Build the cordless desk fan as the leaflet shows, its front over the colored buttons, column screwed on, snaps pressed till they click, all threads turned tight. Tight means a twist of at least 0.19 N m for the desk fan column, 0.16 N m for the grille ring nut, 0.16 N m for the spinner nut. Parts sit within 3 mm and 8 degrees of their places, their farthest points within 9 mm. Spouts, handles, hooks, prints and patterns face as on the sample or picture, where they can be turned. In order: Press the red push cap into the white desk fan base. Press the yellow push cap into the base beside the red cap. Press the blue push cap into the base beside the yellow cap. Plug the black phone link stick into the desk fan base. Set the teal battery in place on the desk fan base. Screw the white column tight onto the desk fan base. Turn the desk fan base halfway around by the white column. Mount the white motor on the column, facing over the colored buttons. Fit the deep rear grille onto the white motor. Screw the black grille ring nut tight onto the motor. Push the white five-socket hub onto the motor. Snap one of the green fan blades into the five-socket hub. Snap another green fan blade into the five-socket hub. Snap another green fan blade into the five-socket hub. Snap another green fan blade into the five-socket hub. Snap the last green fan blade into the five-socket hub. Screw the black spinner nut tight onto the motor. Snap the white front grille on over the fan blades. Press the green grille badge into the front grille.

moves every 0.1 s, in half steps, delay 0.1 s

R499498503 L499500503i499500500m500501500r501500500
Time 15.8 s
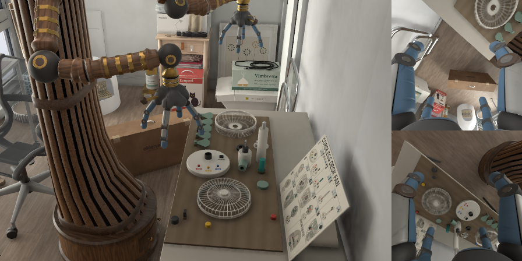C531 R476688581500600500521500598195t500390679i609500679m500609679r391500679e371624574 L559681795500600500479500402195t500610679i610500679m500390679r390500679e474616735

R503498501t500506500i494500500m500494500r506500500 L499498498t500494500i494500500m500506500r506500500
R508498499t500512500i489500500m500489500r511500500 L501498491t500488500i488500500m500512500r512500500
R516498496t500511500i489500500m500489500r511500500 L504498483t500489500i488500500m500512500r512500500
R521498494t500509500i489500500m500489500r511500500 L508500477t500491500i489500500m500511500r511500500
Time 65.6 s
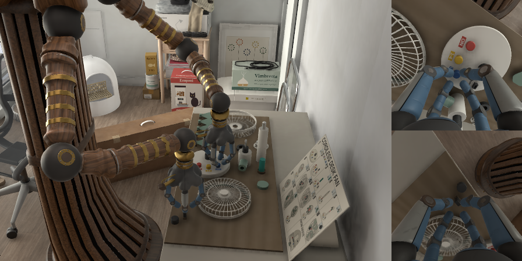C531 R488749546500600500498500600032t500474679i526500679m500526679r474500679e403659488 L523749621500600500409500541036t500527678i527500677m500472678r473501677e488659717

L578434482499526498500e554444470
L606442478499532498500e558438455
L623456480500538500500e556436441
L629474486500542500500e547442433
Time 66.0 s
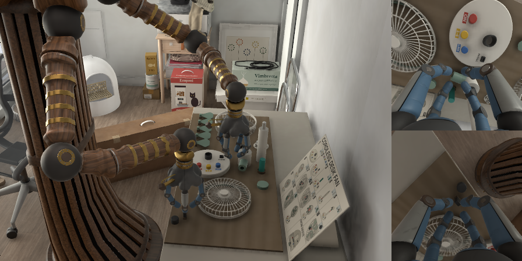C531 R488749546499600500498500600032t500474679i526500679m500526679r474500679e403659488 L545737616500600500422500562037t500528679i529500679m500471679r471500679e500646709

L622492497500544500500e536452430
L600514509499540498500e520470438
L574526519499532498500e509488450
L543526519499518498500e503498466
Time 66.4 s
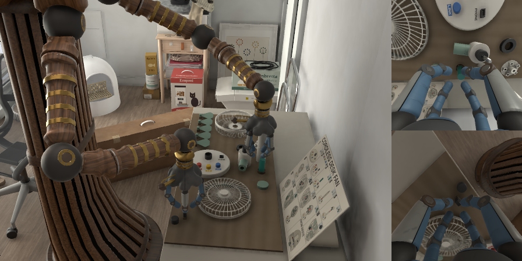C531 R488749546500600500498500600032t500474679i526500679m500526679r474500679e403659488 L567739616499600501443499582037t500528679i529500679m500472679r471500679e505639695

L521518515499508498500
L507508509
hold
hold
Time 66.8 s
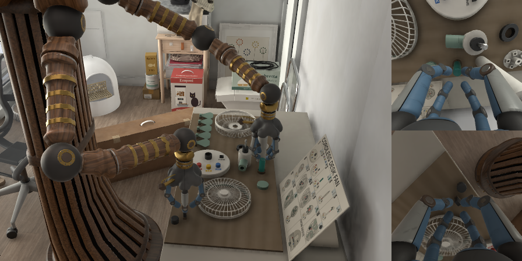C531 R488749546500600500498500600032t500474679i526500679m500526679r474500679e403659488 L570741618499600500446499584037t500528679i529500679m500472679r471500679e505639694

hold
hold
R499510504499506498500
R497524505499512498500
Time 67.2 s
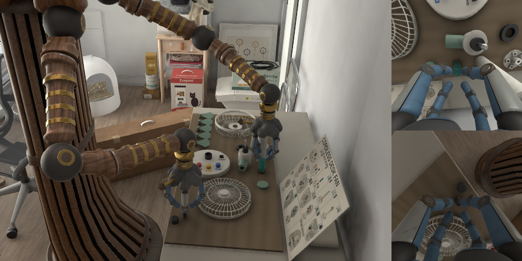C531 R488749546500600500500500600032t500474679i526500679m500526679r474500679e403659488 L570741618500600500446500584037t500528679i529500679m500472679r471500679e505639694

R496536507499514498500
R497542505498512499500
R499532504
R499518502500502500500
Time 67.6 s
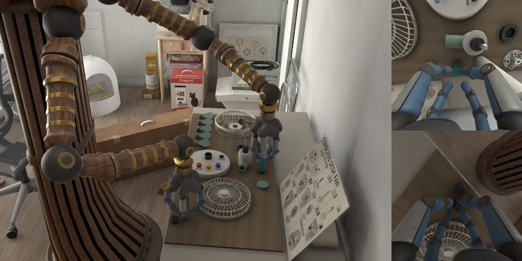C531 R487758547500600499508501600032t500474679i526500679m500526679r474500679e402663492 L570741618500600500446500584037t500528679i529500679m500472679r471500679e505639694

R499506502
hold
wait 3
Rt500505500i495500500m500495500r505500500
hold
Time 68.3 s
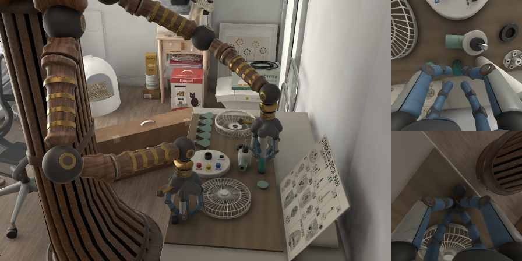C531 R488759547500600500508500600030t500475679i525500679m500525679r475500679e402664492 L570741618500600500446500584037t500528679i529500679m500472679r471500679e505639694

Rt500505500i495500500m500495500
Rt500505500i495500500m500494500r505500500
Rt500505500i495500500m500494500r505500500
Rt500505500i495500500m500494500r505500500
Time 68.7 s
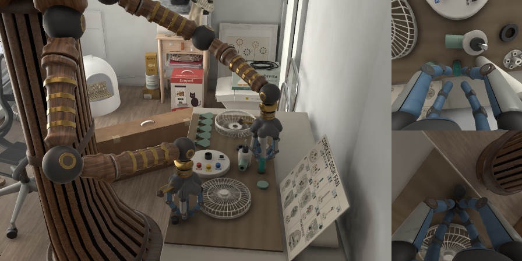C531 R488759547500600500508500600019t500481679i520500679m500520679r480500679e402664492 L570741618500600500446500584037t500528679i529500679m500472679r471500679e505639694

Rt500500499i494500500m500499499r505500500
Rt500500499i494500500r505500500
Ri494500500r505500500
Ri500500499r506500499
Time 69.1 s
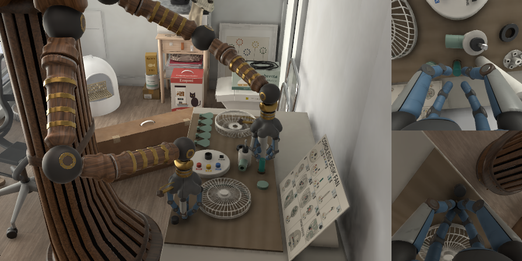C531 R488759547500600500508500600018t500481679i515500680m499519680r485500679e402664492 L570741618500600500446500584037t500528679i529500679m500472679r471500679e505639694

Rt500506497i491500495m501491496r508500495
Rt500515492i478500486m501478488r521500486
Rt500518489i471500481m500473483r525500482
Rm500475484
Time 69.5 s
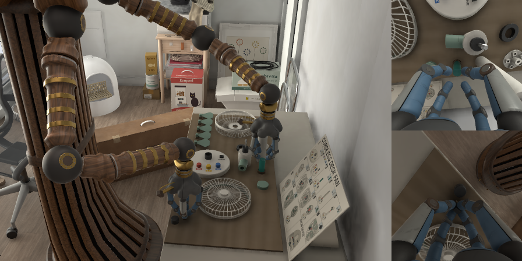C531 R488759547500600500508500600014t500483679i514500679m500517679r488500678e402664492 L570741618500600500446500584037t500528679i529500679m500472679r471500679e505639694

R498494501i473500482 L500492500
R498488501 L502484499
R499472502r524500484 L511462495
R499454504 L522432490
